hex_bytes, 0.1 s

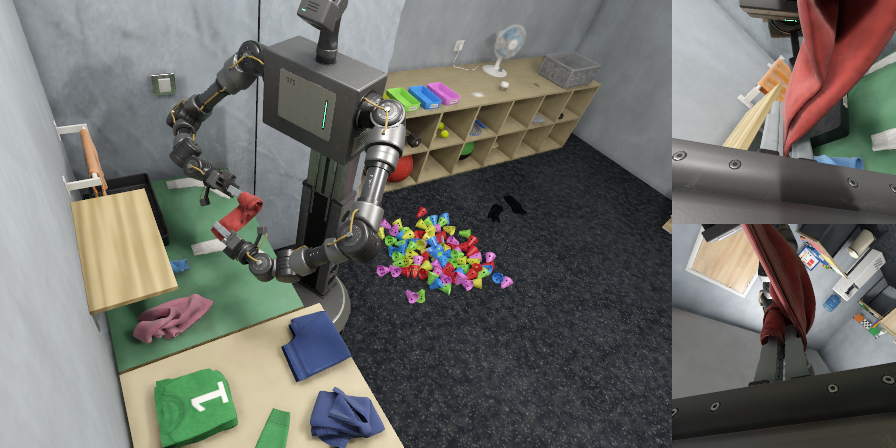R -152 907 1015, 82 0 -57, 36 77 53, 5. L -227 982 951, -76 -7 65, 29 86 43, 4. Base. Camera 2058, 10 69 72, 99 -15 0

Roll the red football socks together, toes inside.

800800800800800800FFF80779480B7DB8158EBFFF800800800
